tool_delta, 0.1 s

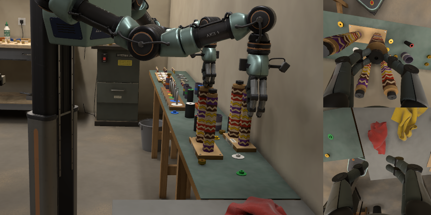R 257 268 1113, 0 100 0, 1 0 -100, 40, tips 0 -29 145, 12 28 147, -12 28 147. L 203 321 1751, 1 100 0, -18 1 98, 25, tips 0 21 145, 12 -21 146, -12 -21 146. Base. Camera 594, 1 24 97, 100 -5 0

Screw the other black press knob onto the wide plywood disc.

R501500500500500500501t500500500i500500500m500500499 L499499501500500557485t500489496i500508498m500508498 B500500500
